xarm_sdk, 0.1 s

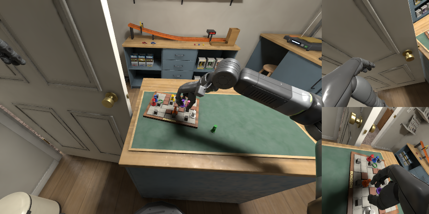R 495 -172 958, 0 2 -100, 80 60 2, 24, tips 15 27 125, 24 66 126, 6 67 126, -10 41 65, -22 40 58. L 427 324 1190, 0 0 -100, -100 0 0, 96, tips 15 12 123, 21 -106 124, 4 -106 125, -13 -107 122, -28 -104 102. Base. Camera 122 -10 1330, 70 -11 -70, -13 -99 1
right.set_servo_cartesian([495.2, -172.5, 958.5, 179.0, -1.0, 126.7])
right.set_gripper_position(213)
right.move_thumb(15.0, 27.4, 124.8)
right.move_index(24.3, 66.5, 126.0)
right.move_middle(6.4, 66.5, 125.6)
right.move_ring(-10.3, 40.7, 64.6)
right.move_little(-21.9, 39.9, 57.9)
left.set_servo_cartesian([427.5, 324.0, 1189.7, -179.9, -0.1, -90.0])
left.set_gripper_position(850)
left.move_thumb(15.1, 12.0, 123.1)
left.move_index(21.1, -105.6, 124.2)
left.move_middle(4.0, -106.2, 125.3)
left.move_ring(-12.6, -106.9, 121.5)
left.move_little(-28.2, -104.4, 102.2)
base.move(0.0, 0.0, 0.0)

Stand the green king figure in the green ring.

right.set_servo_cartesian([462.9, -214.3, 958.5, 179.3, -0.8, 126.8])
right.set_gripper_position(214)
right.move_thumb(15.1, 27.3, 124.9)
right.move_index(24.3, 66.4, 126.0)
right.move_middle(6.4, 66.6, 125.6)
right.move_ring(-10.3, 40.7, 65.8)
right.move_little(-21.7, 39.9, 58.1)
left.set_servo_cartesian([426.7, 323.1, 1190.2, -179.9, -0.1, -90.0])
